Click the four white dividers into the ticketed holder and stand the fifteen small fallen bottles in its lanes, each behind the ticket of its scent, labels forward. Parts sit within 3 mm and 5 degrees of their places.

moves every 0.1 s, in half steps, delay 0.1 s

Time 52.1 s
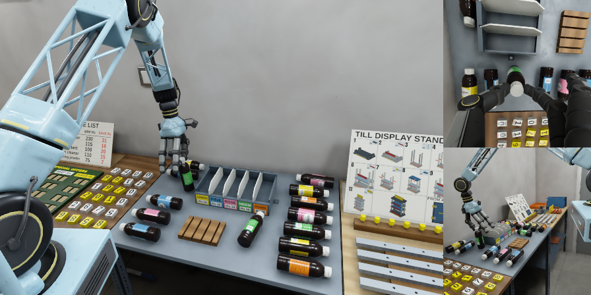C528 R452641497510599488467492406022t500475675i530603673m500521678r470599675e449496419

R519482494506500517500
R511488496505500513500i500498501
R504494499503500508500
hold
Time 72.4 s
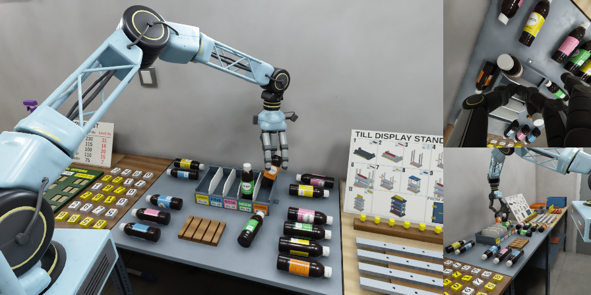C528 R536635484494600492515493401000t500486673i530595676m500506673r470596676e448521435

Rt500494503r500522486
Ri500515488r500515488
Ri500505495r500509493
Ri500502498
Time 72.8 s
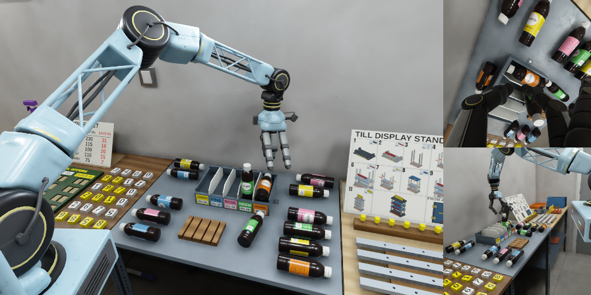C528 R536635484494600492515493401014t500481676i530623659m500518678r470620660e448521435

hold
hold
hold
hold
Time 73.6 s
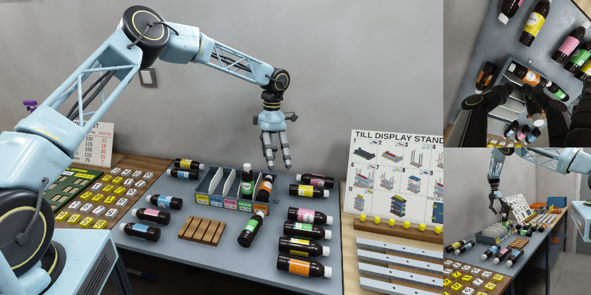C528 R536635484494600492515493401014t500480676i530625657m500518678r470625657e448521435

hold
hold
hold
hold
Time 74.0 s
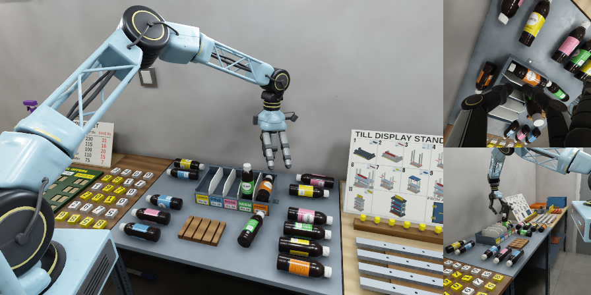C528 R536635484494600492515493401014t500480676i530625657m500518678r470625657e448521435

R498498494500502500500t500497500m500503500
R495498487498504501500t500493500m500506500
R495500485496506501500t500490500m500509500
R495502485496508499500t500488500m500511500
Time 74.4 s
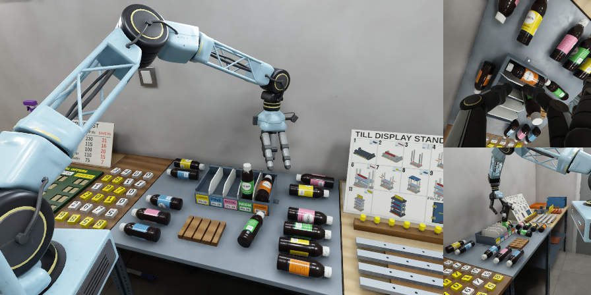C528 R535634482493599492513493401022t500477676i530625657m500522678r470625657e448520435

R495506485494510500500t500488500m500512500
R493504486494512502500t500488500m500512500
R495506485494512502500t500488500m500512500
R495506485494510502500t500488500m500512500
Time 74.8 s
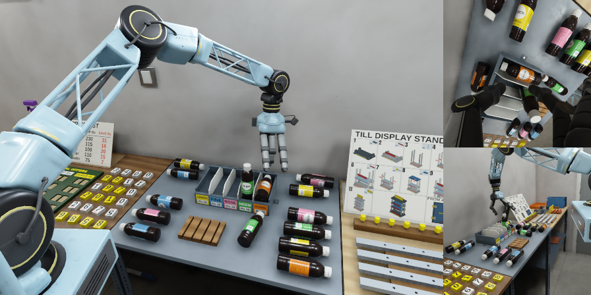C528 R534635479492599489505489401049t500463676i530625657m500535678r470625657e447521436

R495508485494510502500t500487500m500512500
R495508487494512502500t500487500m500512500
R495508485494512502500t500487500m500512500
R495508485494510502500t500487500m500512500
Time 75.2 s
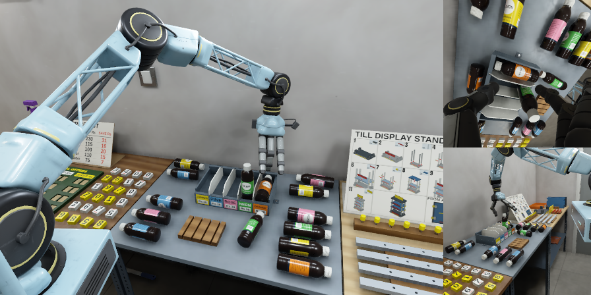C528 R533637476489598485497485401077t500449676i530625657m500549678r470625657e447522437

R495508485494510502500t500487500m500512500
R495508487494512502500t500488500m500512500
R495508487494512502500t500488500m500511500
R497508486494510502500t500488500m500511500
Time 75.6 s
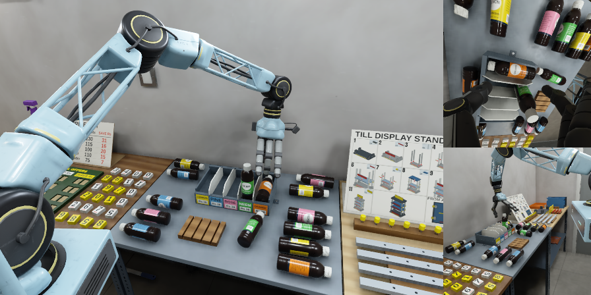C528 R532639472487598482489481402105t500435676i530625657m500564678r470625657e447524437

R497508486494510502500t500486500m500511500
R495510487494512502500t500487500m500512500
R495510487494512502500t500487499m500512500
R497510486495510504500t500488499m500511500
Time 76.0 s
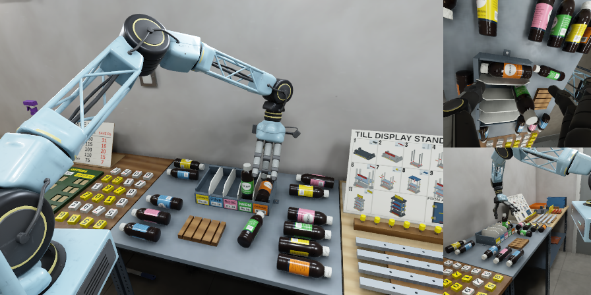C528 R531641469484597480481477405134t500420677i530625657m500578678r470625657e447526438

R497510486495510504500t500489500m500510500
R495512487495512504500t500492500
R494512489494512502500
R497512491496510501500
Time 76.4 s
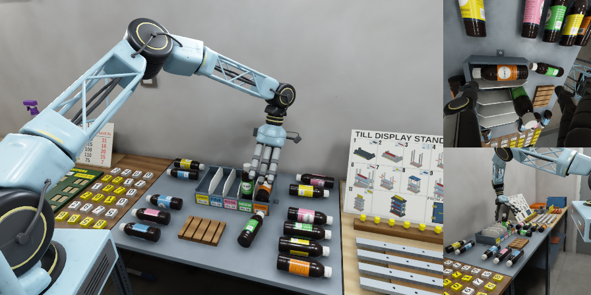C528 R530643467479595477474472408152t500408676i530625657m500590678r470625657e449528438

R497514491497506503500
R497516492499504503500
hold
hold
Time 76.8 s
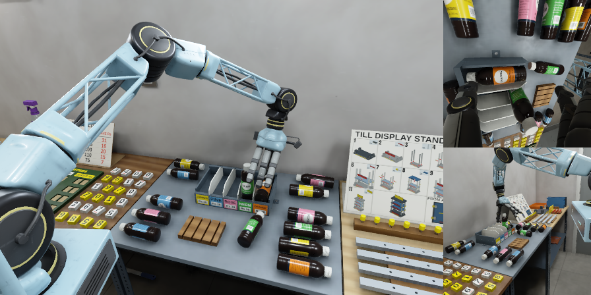C528 R529647465477595477470470409152t500407676i530625657m500590678r470625657e450530439

hold
hold
hold
hold
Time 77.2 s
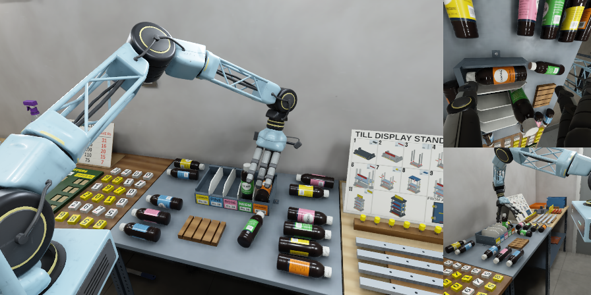C528 R529646465477595477470470409152t500407676i530625657m500590678r470625657e450530439

hold
R501510497
R501518497
R500520500
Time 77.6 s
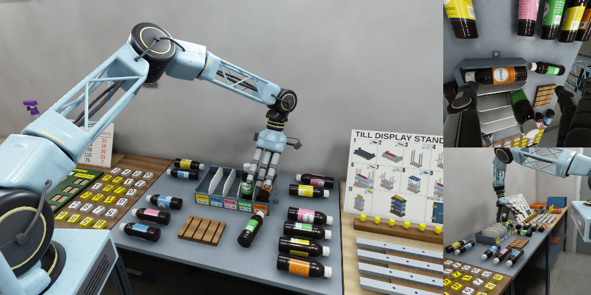C528 R530648465477595477470470409152t500407676i530625657m500590678r470625657e451531439

R501516502
R501512502
R501510504
R502510506
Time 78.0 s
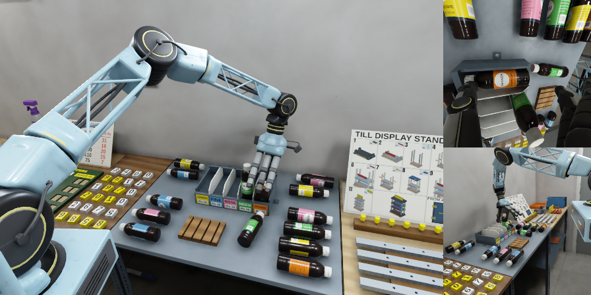C528 R530651465477595477470471409152t500407676i530625657m500590678r470625657e451533439

R501510504t500501500
R500512500
R499512498
hold
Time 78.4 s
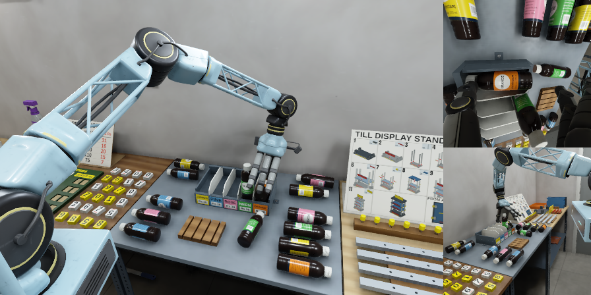C528 R530652466478595478470472409152t500407676i530625657m500590678r470625657e452534439

hold
R497506499
hold
hold
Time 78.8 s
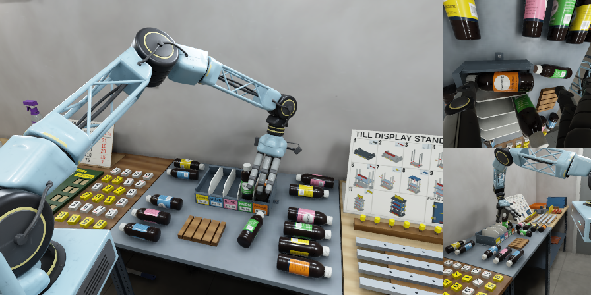C528 R530652466478595478470472409152t500407676i530625657m500590678r470625657e452534439

R496506493
R494506487
R491506480
R489504474
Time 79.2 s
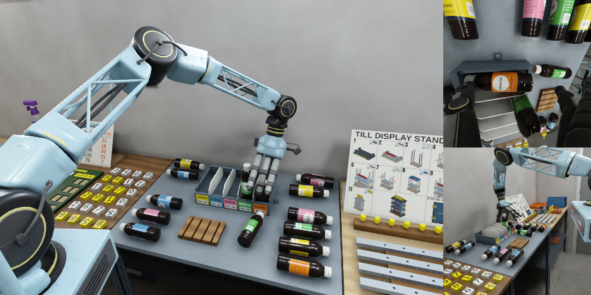C528 R530653465478595479470472409152t500404674i530625657m500590678r470625657e451533439

R487504468t500504502
R487504468t500505502
R487506468494500502500t500506503
R488504472
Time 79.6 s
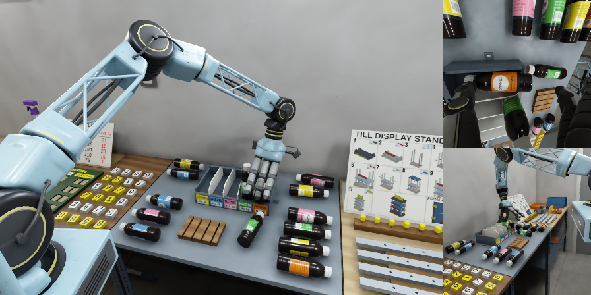C528 R527653459478595479470472409152t500405675i530625657m500590678r470625657e449529439

R492496484t500506503
R497490499e494508506
R505490515
R508494525t500502501
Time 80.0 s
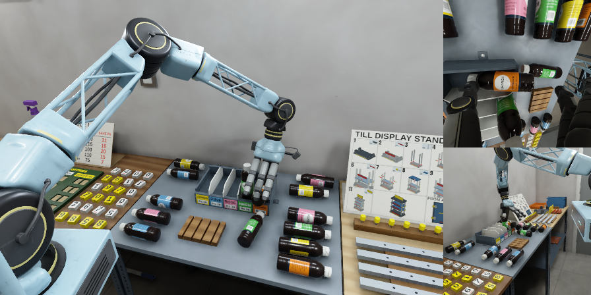C528 R527651457477595477470471409152t500410677i530625657m500590678r470625657e448528439

R506496517t500498499
hold
Rt500497499
R500500500t500498499
